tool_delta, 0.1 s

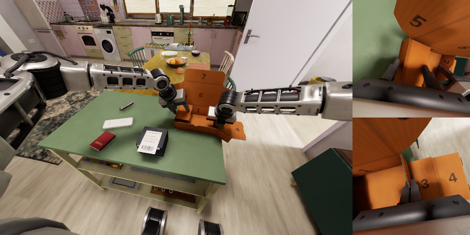R 199 416 410, 11 90 42, 97 0 -25, 2. L 25 365 444, 41 88 25, 91 -36 -21, 59. Base. Camera 433, 0 68 73, 100 0 0

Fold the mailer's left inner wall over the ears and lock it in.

R488501518499497500498 L499499515516509506499 B500500500
